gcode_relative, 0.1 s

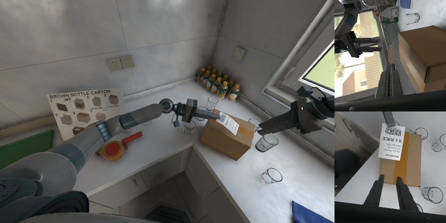R 518 -327 267, 16 39 -91, 92 -38 0, 32. L 569 -145 246, 4 -99 -13, 5 13 -99, 0. Base. Head 12 46. Camera 134 15 696, 68 14 -72, 21 -98 0

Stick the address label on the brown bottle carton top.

T1 G91 G1 X3.9 Y6.8 Z-5.3 A0.1 B-0.4 C0.3 S32.2
T2 G91 G1 X0.5 Y-2.0 Z-8.6 A0.0 B0.0 C0.0 S0.5
